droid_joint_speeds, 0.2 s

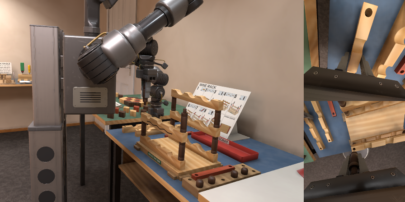R joints 128 -7 -94 127 -59 25 33, 287 30 255, 0 0 -100, 27 -96 0, 22. L joints 96 46 -124 120 -62 -11 -4, 417 320 15, 0 0 -100, 27 -96 0, 33. Torso joints 665. Base. Camera 44 -1050 439, 24 95 -19, 97 -24 5

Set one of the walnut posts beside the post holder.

[0.14, 0.34, 0.00, 0.10, 0.01, 0.20, -0.18, 1.00, 0.00, -0.02, 0.00, 0.00, -0.01, 0.01, 0.02, 0.60, -0.001, 0.000, 0.000, 0.00]
